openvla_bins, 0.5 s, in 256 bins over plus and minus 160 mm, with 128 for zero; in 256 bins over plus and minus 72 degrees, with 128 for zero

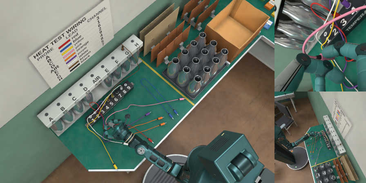R -170 170 1428, -74 -35 57, 31 57 76, 24, tips 0 30 105, 11 6 134, -16 9 137. Base. Camera 1505, 1 -39 -92

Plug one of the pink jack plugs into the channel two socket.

80 106 146 125 134 157 15 128 128 128 128 128 128 128 128 128 128 128 128
